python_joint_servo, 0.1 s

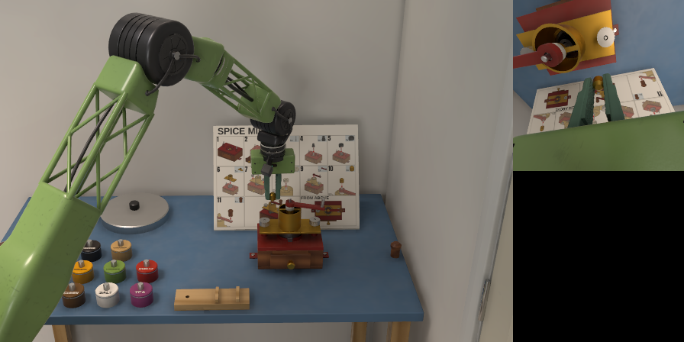R joints 1 39 91 0 50 -42, 917 -11 148, 1 0 -100, -66 75 0, 16. Torso joints 565. Base. Camera -285 -900 1002, 70 55 -46, 61 -79 -1
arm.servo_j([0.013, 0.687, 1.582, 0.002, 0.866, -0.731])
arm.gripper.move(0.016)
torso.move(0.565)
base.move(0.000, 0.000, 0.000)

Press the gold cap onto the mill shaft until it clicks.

arm.servo_j([0.043, 0.655, 1.560, -0.003, 0.928, -1.071])
arm.gripper.move(0.000)
